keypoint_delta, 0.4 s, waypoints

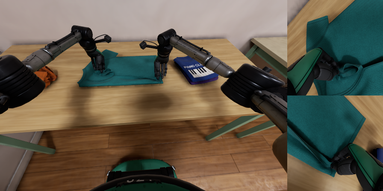R 87 440 454, 4 86 -51, -5 51 86, 0, tips 16 44 124, 22 55 127, 5 51 125, -12 47 122, -28 49 109. L -248 438 506, 4 90 -43, 6 -43 -90, 0, tips 13 -41 124, 22 -50 125, 4 -51 126, -12 -47 122, -27 -49 109. Base. Camera 461, 1 81 59, 100 -1 0

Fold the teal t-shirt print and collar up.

R501495494498509513498507515t500496498i499505498m499510499r499520501l498517501 L501496495498506509498507518t503502497i499491499m500488498r499480501l498482501 B500500500
